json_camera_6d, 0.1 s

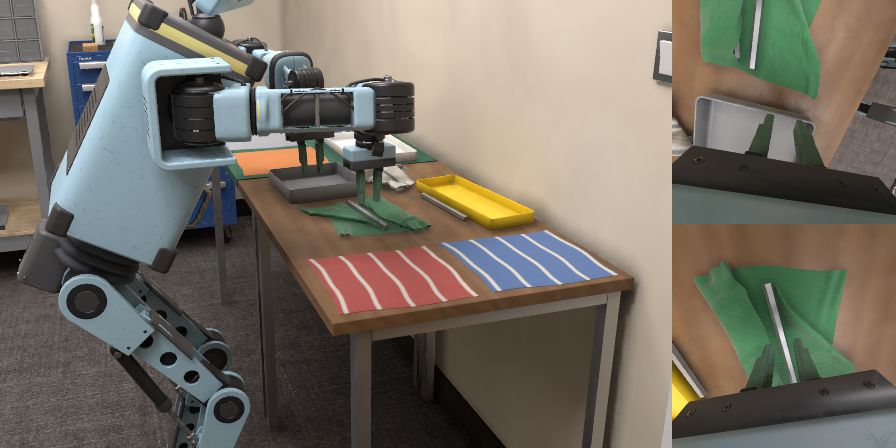R 76 -62 1786, 1 94 33, -92 14 -38, 27. L -58 -135 1908, 7 97 21, -93 14 -35, 29. Base. Camera 1381, -1 -94 -34
{"right": {"position": [0.076, -0.062, 1.786], "rotation": [0.399, 0.299, -0.867, -0.917, 0.136, -0.375], "gripper": 0.027}, "left": {"position": [-0.058, -0.135, 1.908], "rotation": [0.370, 0.171, -0.913, -0.926, 0.142, -0.349], "gripper": 0.029}, "base": [0.000, 0.000, 0.000]}

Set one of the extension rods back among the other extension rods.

{"right": {"position": [0.075, -0.062, 1.787], "rotation": [0.401, 0.301, -0.865, -0.916, 0.137, -0.376], "gripper": 0.027}, "left": {"position": [-0.058, -0.135, 1.907], "rotation": [0.374, 0.172, -0.911, -0.925, 0.146, -0.352], "gripper": 0.029}, "base": [0.000, 0.000, 0.000]}
